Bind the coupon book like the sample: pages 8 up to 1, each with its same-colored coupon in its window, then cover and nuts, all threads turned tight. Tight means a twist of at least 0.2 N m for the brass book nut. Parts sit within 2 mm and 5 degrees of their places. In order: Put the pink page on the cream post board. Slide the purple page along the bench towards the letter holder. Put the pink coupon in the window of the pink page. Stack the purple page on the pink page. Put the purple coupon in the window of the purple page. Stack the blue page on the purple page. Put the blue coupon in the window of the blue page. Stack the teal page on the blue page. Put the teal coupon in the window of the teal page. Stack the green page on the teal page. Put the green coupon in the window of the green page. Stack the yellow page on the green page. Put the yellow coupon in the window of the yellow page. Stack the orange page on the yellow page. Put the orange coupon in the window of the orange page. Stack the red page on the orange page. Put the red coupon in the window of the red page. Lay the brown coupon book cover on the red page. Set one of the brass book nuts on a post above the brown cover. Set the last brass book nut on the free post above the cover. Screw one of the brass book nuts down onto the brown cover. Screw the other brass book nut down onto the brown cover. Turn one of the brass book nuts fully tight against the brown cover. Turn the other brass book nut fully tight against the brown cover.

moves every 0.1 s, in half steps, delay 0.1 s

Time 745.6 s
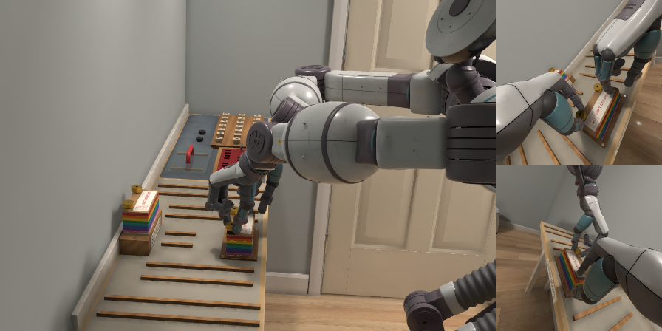C520 R511653592485596475441472425016t522532653i523584655m509554593e557612739 L496653565500600503579502438006t514461653i531424655m508445597e587568462

Lt500485498i502515496
Lt496496500i503504500
Lt495499500i503501500
Lt495502500i504498500
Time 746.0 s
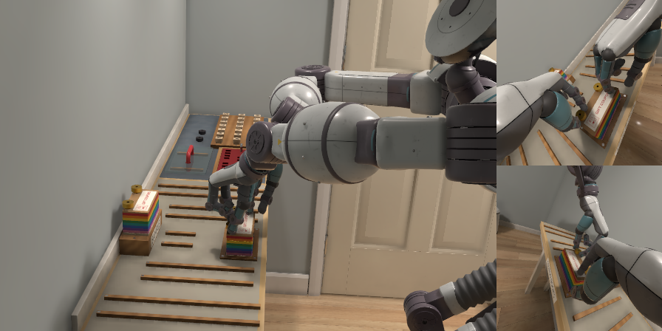C520 R511653592485596475441472425016t522532653i523584655m509554593e557612739 L496653565500600503579502438000t506456653i538429655m508445597e587568462

Lt498503500i502497500
Lt504507500i496493500
Lt512509500i489491500
Lt516509500i485492500
